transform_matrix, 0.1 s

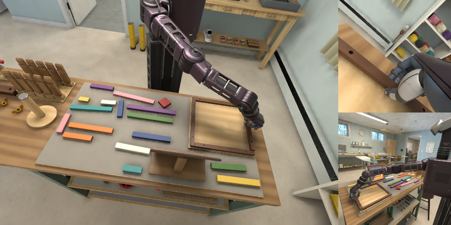R 598 170 45, -2 1 -100, 43 90 0, 13, tips 13 26 104, 20 51 105, 5 51 105, -8 34 48, -18 34 44. Base. Camera 841 -367 665, -53 26 -81, 32 94 9
matrix: -0.902 0.430 -0.022 0.598 0.430 0.903 0.014 0.170 0.026 0.003 -1.000 0.045; gripper: 0.013; thumb: 0.013 0.026 0.104; index: 0.020 0.051 0.105; middle: 0.005 0.051 0.105; ring: -0.008 0.034 0.048; little: -0.018 0.034 0.044
base: 0.000 0.000 0.000

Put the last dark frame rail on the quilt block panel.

matrix: -0.902 0.430 -0.023 0.598 0.430 0.903 0.010 0.170 0.025 -0.001 -1.000 0.042; gripper: 0.000; thumb: 0.015 0.044 0.098; index: 0.019 0.042 0.102; middle: 0.005 0.042 0.101; ring: -0.008 0.034 0.047
